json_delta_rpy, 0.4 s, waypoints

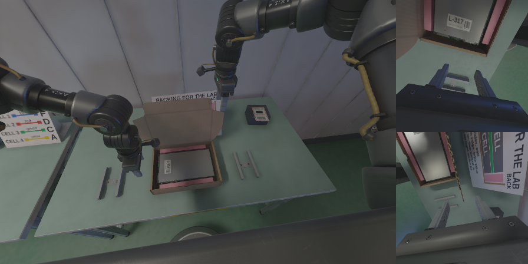R 588 -164 305, -1 0 -100, 100 1 -1, 60. L 421 187 155, 5 6 -100, -100 -1 -5, 60. Camera 126 -9 705, 62 -8 -78, -13 -99 0

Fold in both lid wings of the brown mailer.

{"right": {"position": {"x": -0.3, "y": -0.5, "z": 0.1}, "rotation": {"roll": 0.0, "pitch": -0.3, "yaw": 0.1}}, "left": {"position": {"x": 47.4, "y": 64.3, "z": 88.4}, "rotation": {"roll": -1.3, "pitch": 1.5, "yaw": -0.1}}}
